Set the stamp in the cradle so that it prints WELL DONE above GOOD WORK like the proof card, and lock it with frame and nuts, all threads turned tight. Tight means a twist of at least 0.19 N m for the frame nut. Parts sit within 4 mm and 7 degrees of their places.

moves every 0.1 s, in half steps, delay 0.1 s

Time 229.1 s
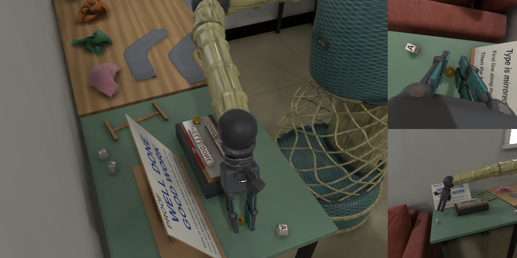C545 R524692367506591458401500485024e511624510

R499520504
R500512500
hold
hold
R501500501
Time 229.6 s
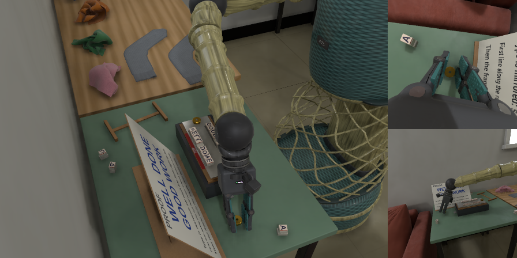C545 R523696369506591458401500485024e510626511

hold
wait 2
R500506500
R500514500
R500514500499500499500
R501510501
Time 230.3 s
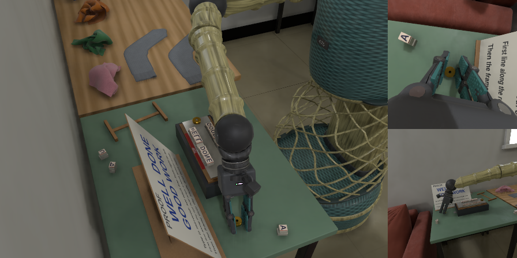C545 R523698369506591459401500485024e510627511

hold
R500502500
hold
hold
R500502500499500501510
R500502500499500501507
